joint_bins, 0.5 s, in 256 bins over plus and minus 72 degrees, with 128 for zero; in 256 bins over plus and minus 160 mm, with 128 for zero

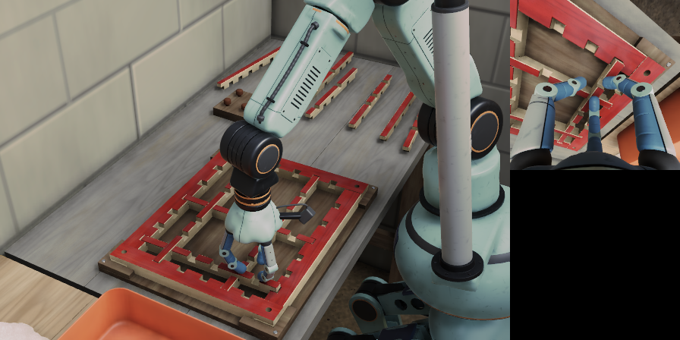R joints -63 20 111 -14 46 -18, 188 393 58, -1 -3 -100, -1 100 -3, 30, tips 0 -24 147, 20 10 145, -21 10 146. Torso joints 166. Base. Camera -245 1161 889, 40 -71 -58, -87 -49 0

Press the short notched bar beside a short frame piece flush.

128 125 129 128 129 127 62 128 128 128 129 129 128 128 128 128 128 128 128 128
